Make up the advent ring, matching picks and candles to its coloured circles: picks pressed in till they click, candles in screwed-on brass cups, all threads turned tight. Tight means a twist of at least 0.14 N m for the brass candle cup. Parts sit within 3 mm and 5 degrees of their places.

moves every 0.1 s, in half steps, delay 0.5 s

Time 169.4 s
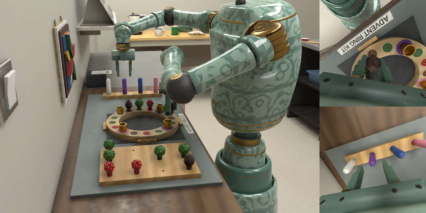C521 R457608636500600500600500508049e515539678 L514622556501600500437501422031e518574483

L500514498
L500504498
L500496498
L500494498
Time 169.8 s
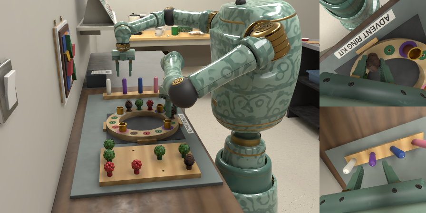C521 R457608636500600500600500508049e515539678 L514627556501600500436501423031e520578483

hold
hold
hold
L500494498500500502517
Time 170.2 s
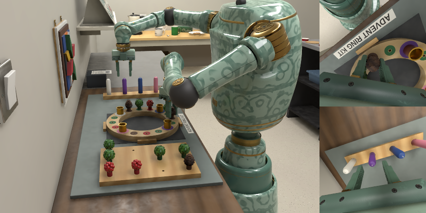C521 R457608636500600500600500508049e515539678 L514627556501600500436501423031e520578483

hold
hold
hold
L502492500
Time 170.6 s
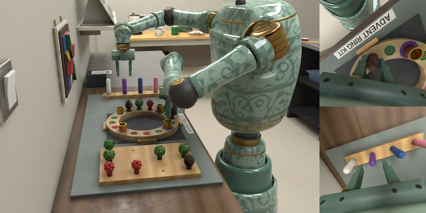C521 R457608636500600500600500508049e515539678 L514627556501600500436501423031e519578483

L502460500
L500426498e476446499
L498412481
L494418460500502498500
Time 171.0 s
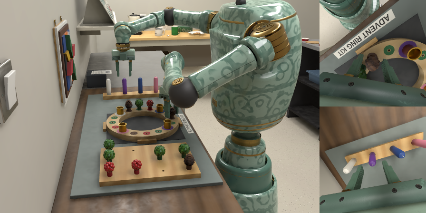C521 R457608636500600500600500508049e515539678 L514627555500600500436500423048e519578483

L488446430
L487474407
L485490397e544500407
L485496397
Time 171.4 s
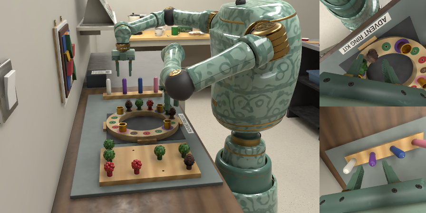C521 R457608636500600500600500508049e515539678 L514616555500600500436500423048e516571483

L485498397
L485498397
L485498397
L485498397
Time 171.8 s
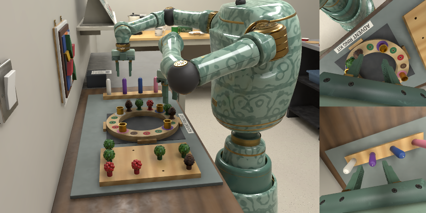C521 R457608636500600500600500508049e515539678 L512606539500600501435501424048e518561470

L485498399
L487498399
L487500399500502502500e568504457
L486508401
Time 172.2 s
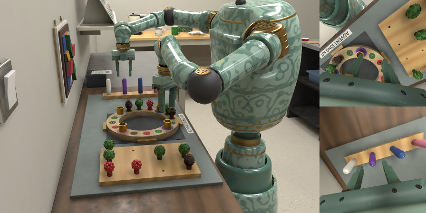C521 R457608636500600500600500508049e515539678 L508605517501600501435501424048e530562451

L487538416498500500500
L488566438
L493582464
L497584483
